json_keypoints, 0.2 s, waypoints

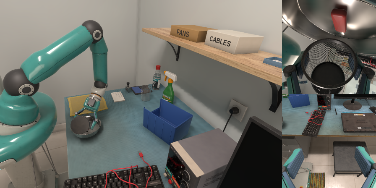R 515 -35 357, 1 88 -47, 100 2 5, 96. L 64 384 69, 62 -54 -57, 47 84 -29, 77. Camera 729 370 602, -79 37 -49, 40 91 5
{"right": {"points": [514.3, -140.7, 414.0, 457.1, -36.1, 354.3, 573.0, -33.7, 360.3]}, "left": {"points": [-10.8, 448.4, 137.6, 86.2, 424.3, 55.5, 41.3, 343.2, 83.1]}}

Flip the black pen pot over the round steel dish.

{"right": {"points": [514.3, -140.9, 414.0, 457.2, -36.3, 354.3, 573.0, -33.9, 360.3]}, "left": {"points": [-14.1, 451.3, 134.3, 83.9, 420.9, 57.8, 40.1, 347.5, 82.8]}}
